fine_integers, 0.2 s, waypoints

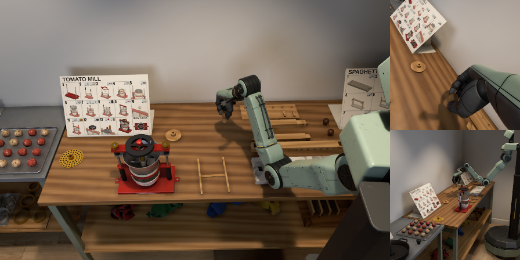R 615 337 997, 0 0 -100, 87 50 0, 18, tips 19 36 149, 31 72 150, 8 74 150, -13 52 68. Base. Camera -423 374 1948, 70 7 -72, 8 -100 -2
61494,33656,99693,15668,27198,-23,1799,1925,3623,14870,3072,7242,15005,794,7423,14965,-1340,5184,6773,0,0,0

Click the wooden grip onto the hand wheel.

58191,37604,101579,15311,27400,-25,359,2033,4820,14570,2960,6604,14816,773,6874,14767,-1339,5193,6776,0,-1,0
